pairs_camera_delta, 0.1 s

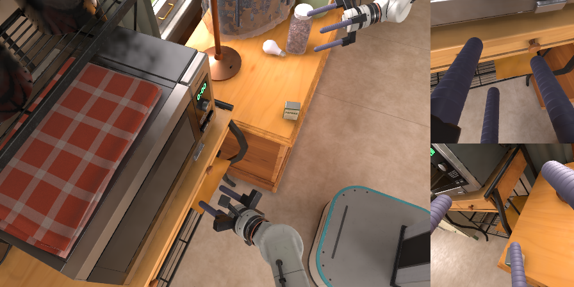R 324 -358 981, -96 28 10, -25 -94 23, 116. L 0 158 831, -57 -23 79, 50 -86 11, 66. Camera 1047, -7 -45 -89

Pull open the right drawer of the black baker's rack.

R: position x=+0 y=+0 z=+0 rotation rx=+0.0 ry=-0.1 rz=+0.0 | L: position x=+9 y=-23 z=+32 rotation rx=-0.4 ry=+1.0 rz=-11.7 grip=-14
